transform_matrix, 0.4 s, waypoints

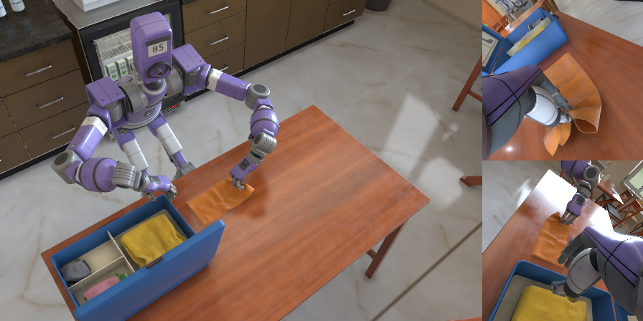R 531 -228 188, 0 0 -100, 19 98 0, 34, tips 15 22 124, 21 71 125, 4 71 125, -13 72 121. L 569 102 49, 0 -2 -100, 4 100 -2, 0, tips 15 -37 125, 22 -51 126, 4 -49 126, -13 -47 122. Base. Camera 1401 -590 1486, -49 41 -77, 61 79 3
right matrix: -0.982 0.190 -0.003 0.531 0.190 0.982 -0.003 -0.228 0.002 -0.004 -1.000 0.188; gripper: 0.034; thumb: 0.015 0.022 0.124; index: 0.021 0.071 0.125; middle: 0.004 0.071 0.125; ring: -0.013 0.072 0.121
left matrix: -0.999 0.042 0.002 0.569 0.042 0.999 -0.019 0.102 -0.002 -0.019 -1.000 0.049; gripper: 0.000; thumb: 0.015 -0.037 0.125; index: 0.022 -0.051 0.126; middle: 0.004 -0.049 0.126; ring: -0.013 -0.047 0.122
base: 0.000 0.000 0.000

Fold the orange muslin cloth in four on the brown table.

right matrix: -0.983 0.186 -0.002 0.531 0.186 0.983 0.000 -0.227 0.001 0.000 -1.000 0.188; index: 0.021 0.071 0.126
left matrix: -0.999 0.042 0.001 0.569 0.042 0.999 -0.019 0.081 -0.002 -0.019 -1.000 0.077; thumb: 0.016 -0.054 0.120; index: 0.021 -0.043 0.123; middle: 0.004 -0.043 0.123
base: -0.001 0.000 -0.001
